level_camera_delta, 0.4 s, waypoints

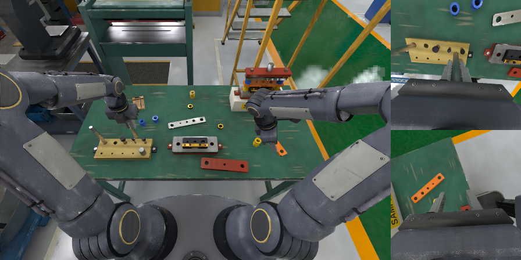R 309 562 317, 50 86 -13, -26 0 -97, 52. L -283 586 414, 0 100 0, 100 0 0, 18. Base. Head 0 56. Camera 765, 0 83 56, 100 0 0

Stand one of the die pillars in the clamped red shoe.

R500500500 L656499497500500500483 B500500500
